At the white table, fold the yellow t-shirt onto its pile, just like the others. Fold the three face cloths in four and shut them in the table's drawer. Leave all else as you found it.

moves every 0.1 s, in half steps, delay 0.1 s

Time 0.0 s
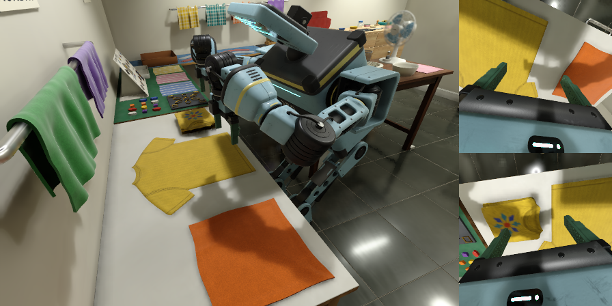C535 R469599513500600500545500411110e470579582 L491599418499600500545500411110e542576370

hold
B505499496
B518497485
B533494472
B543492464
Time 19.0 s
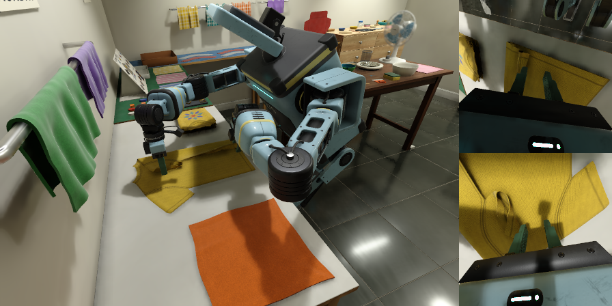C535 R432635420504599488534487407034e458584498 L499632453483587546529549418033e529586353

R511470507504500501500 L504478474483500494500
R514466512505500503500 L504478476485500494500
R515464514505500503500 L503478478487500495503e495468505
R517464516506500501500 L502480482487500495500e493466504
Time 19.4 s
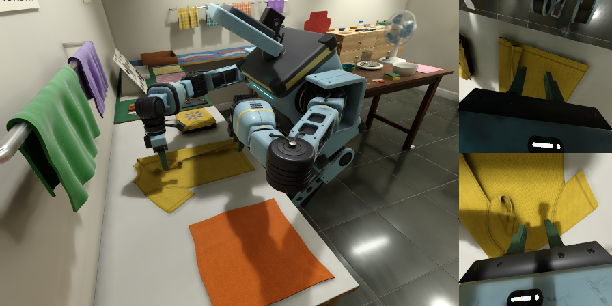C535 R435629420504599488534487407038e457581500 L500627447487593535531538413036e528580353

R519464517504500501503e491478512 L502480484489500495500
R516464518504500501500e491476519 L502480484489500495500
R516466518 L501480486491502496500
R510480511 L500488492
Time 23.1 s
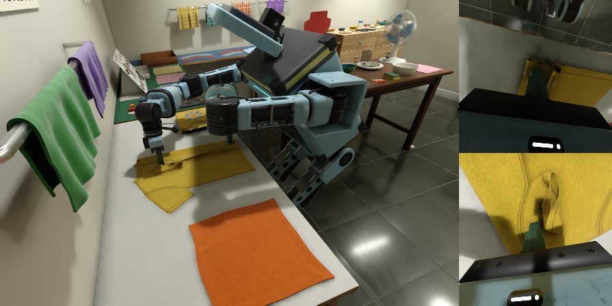C535 R424642439503599490534489406000e450589517 L492642475503600492534492406000e491574403

R508500477495500497500 L505500487
R507500479495500497500 L504500484
R507500479496500499500 L506500485
R507500479496500499500 L505500487
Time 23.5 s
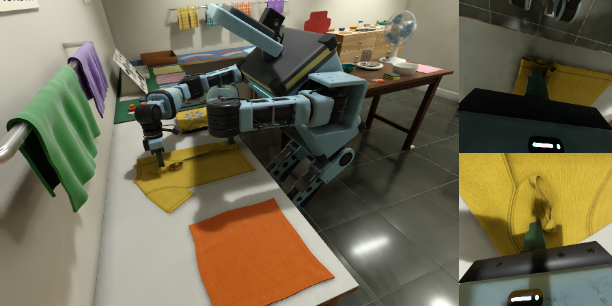C535 R426642434505599486534485407000e451589513 L493642472503600492534492406000e492574400

R509500480496500499500 L505500487
R510502478494500499500 L506500485
R508500477494500499500 L506500485
R507500479496500499500 L505500487
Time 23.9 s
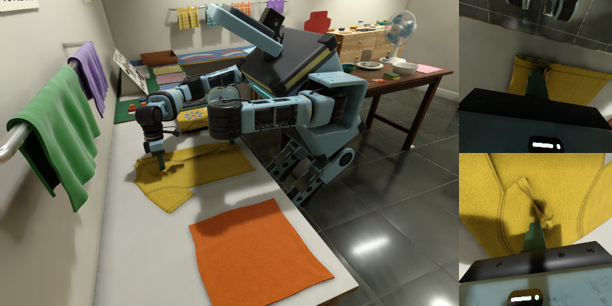C535 R428642429506598483533482408000e453590510 L494642468503600492534492406000e494574396

R507500479496500499500 L505500487
R509502480496500499500 L506500485
R507500479495500497500 L504500484
R508500477 L503500486
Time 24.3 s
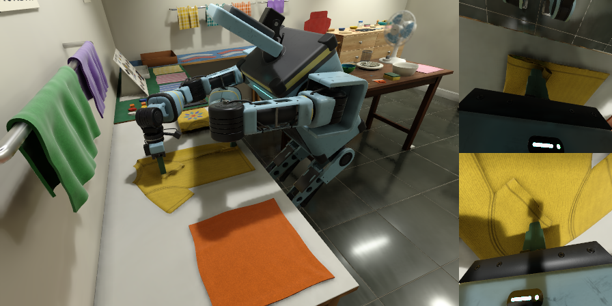C535 R430642424507598480533479408000e454591507 L495642465503600492534492406000e495573393

R508500477496500499500 L505500487e505494487
R510500478494500499500e505496489 L506500485e505492489
R510498478 L506500485
R513492470 L508494477
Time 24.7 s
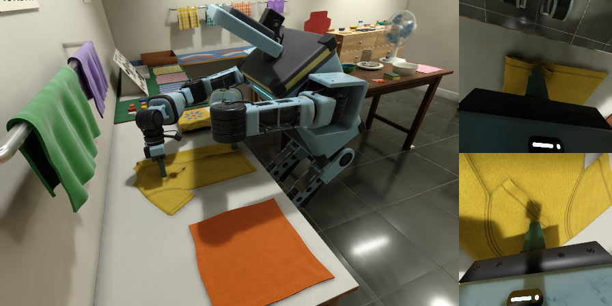C535 R431642420508597477533475409000e456591505 L496642463503600492534492406000e496573391

R517486465500500500514 L510488465500500500514
R515474473500500500507 L510478457500500502507
R512468486503500503509 L511474455502500500510
R512460501507500504500 L510468457504500501500
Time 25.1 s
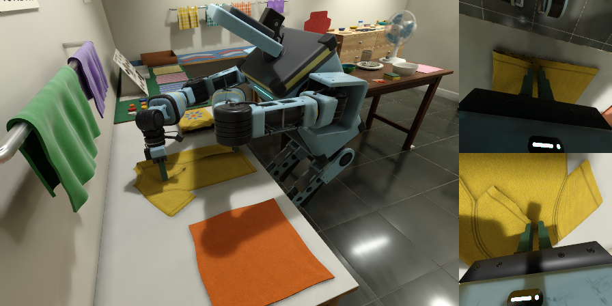C535 R434639414509597476533475409011e459588498 L498639456503600492534492406007e499571384

R516454510509500504517 L508460457506500501510
R520450521510500502500 L506456458507500504500
R523450526510500502505 L505456464507500504506
R524452528508500502500 L505458472506500501500
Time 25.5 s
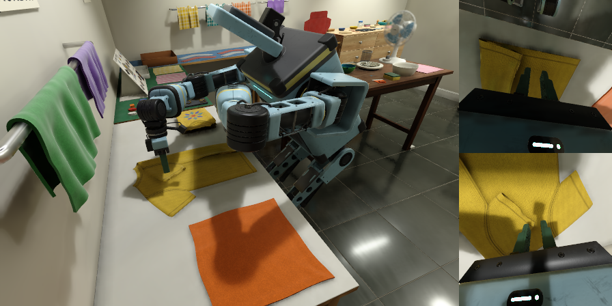C535 R438628416506598483533482407027e457581500 L500630445500600498534498406027e510566369

R520458527506500501500e487472521 L503464478e531476475
R512476517504500501500 L501478488502500500500
R504492507
hold
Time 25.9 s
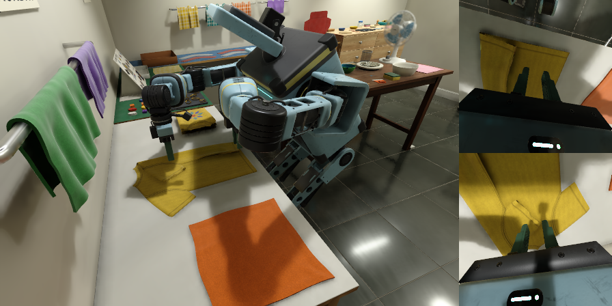C535 R442621421504599486534486407027e456578503 L500623442500600500534500406027e514563366

hold
R508500518502500500504 L504500476500500500504
R516500537506500501500 L509500453
R518500545506500501500 L510500443
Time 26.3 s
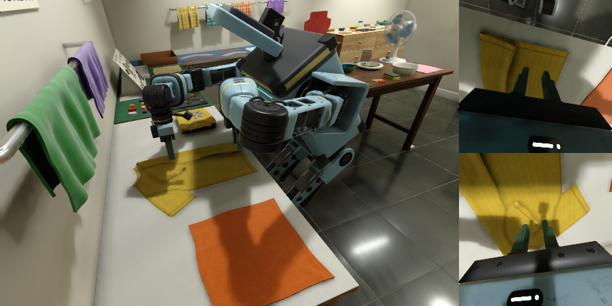C535 R442621422504599487534487407031e455578504 L500623440500600500534501406031e516563364

R520502546506500501500 L508502442
R522502546506500501500 L503502443499500498500
R526502545508500502500 L504500441
R528502544508500502500 L500500438
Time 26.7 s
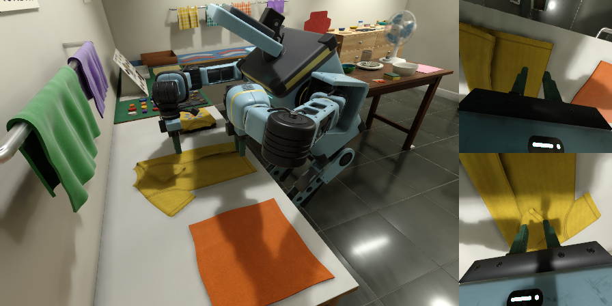C535 R447621432502600491534491406031e451579513 L502624427500600501534501406031e528566354

R533504543508500502504 L497500437e561502469
R537504542508500502500 L492500438
R542504539508500500500 L485500441498500500505
R547504534506500499500e496496517 L481500444
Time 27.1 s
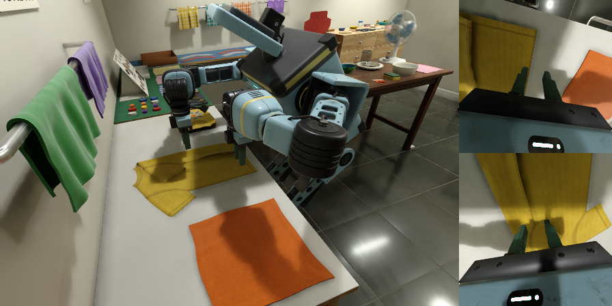C535 R454622441500600496534496406035e449579519 L501623414500600500534500406031e541567348

R555504530504500501500 L473500448
R564504526 L465502457
R573508522 L456502461
R576510518502500499505 L448502461
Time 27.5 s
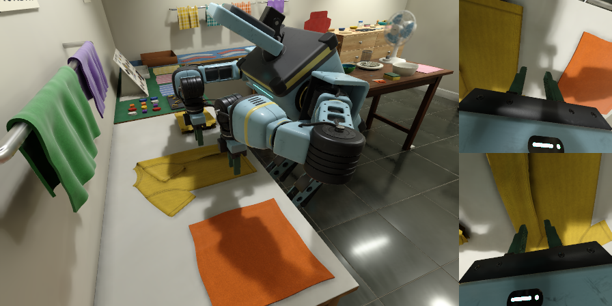C535 R466623448500600499534499406035e448580523 L496624403501600500534499406036e546569345

R579512513502500499504 L440504459
R577512506 L436506458500500500505
R572512501e506502475 L432508459500500500503
R561512496 L432508459e471498511
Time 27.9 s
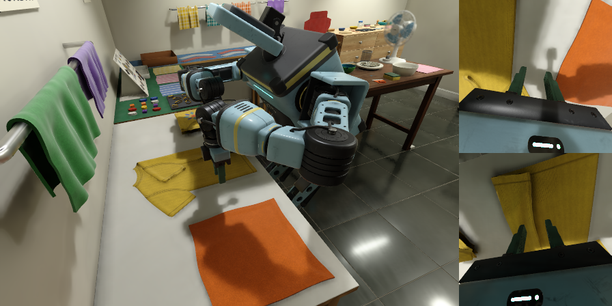C535 R482625451500600500534500406039e449582519 L483625394501600500534499406041e543570346

R548514489 L435510462
R540514479500500500505 L438508467
R535518474 L445514472
R532518469500500500497 L449514480
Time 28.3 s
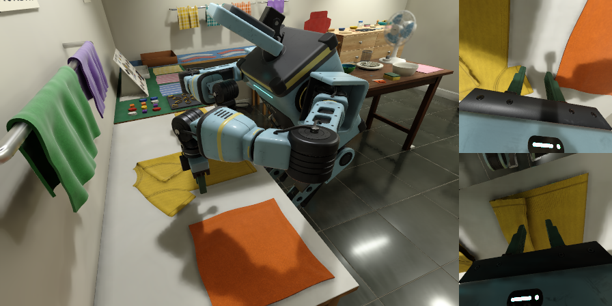C535 R495628447500600500534500406044e452583510 L467627385501600499534499406039e534571350

R531518466 L451516488
R531518464 L451520497501500502505
R530518462 L452524501
R528518460 L453524505
